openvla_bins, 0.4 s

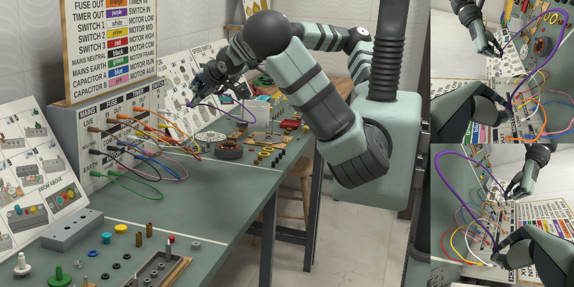R 10 -156 1529, -49 68 54, -73 2 -69, 1, tips 13 30 105, 13 49 106, 5 37 53, -8 36 47. L -58 -110 1367, -57 73 38, 5 49 -87, 1, tips 13 -29 105, 13 -49 106, 6 -37 55, -8 -36 49. Base. Camera 566, 3 -95 -32

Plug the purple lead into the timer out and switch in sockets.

83 129 158 125 65 116 0 128 128 128 128 128 128 128 128 128 128 128 128 100 122 199 135 189 151 0 128 127 128 128 130 127 128 127 126 127 128 127 128 128 128
